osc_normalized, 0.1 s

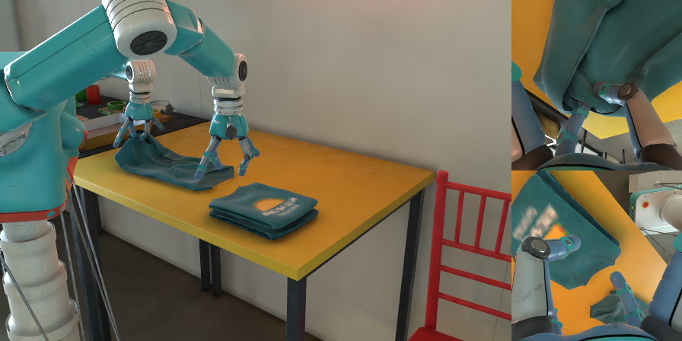R 475 -166 145, 0 1 -100, -61 79 0, 50, tips 0 -32 123, 96 0 108, 0 32 123, -92 0 113. L 283 344 72, -11 14 -98, 65 -74 -17, 2, tips 0 5 122, 97 0 108, 0 -10 122, -89 0 114. Base. Camera 289 -1194 534, 21 91 -36, 97 -23 -1

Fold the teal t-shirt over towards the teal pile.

[0.000, 0.000, 0.000, 0.000, 0.000, 0.000, 0.21, 0.000, 0.000, 0.000, 0.000, 0.000, 0.000, 0.000, 0.000, 0.000, 0.000, 0.000, 0.000, 0.003, 0.000, 0.002, 0.000, 0.000, 0.000, 1.00, 0.000, 0.000, 0.000, 0.000, 0.000, 0.000, 0.000, 0.000, 0.000, -0.009, 0.000, -0.009, 0.000, 0.000, 0.000]
